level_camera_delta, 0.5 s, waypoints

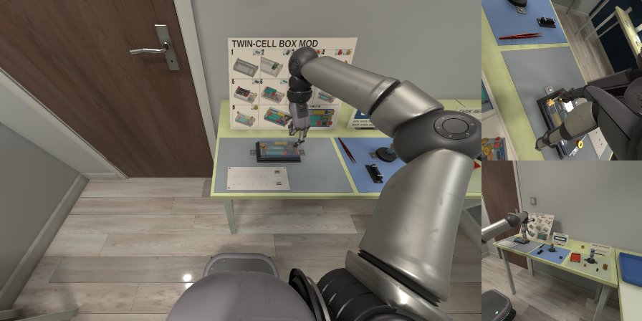R 175 384 397, -11 94 32, 31 34 -89, 80, tips 13 -7 104, 20 85 105, 5 86 105, -8 34 55. Base. Camera 458, 0 82 58, 100 0 0

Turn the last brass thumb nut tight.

R509507500501524500499t500500501r500499500
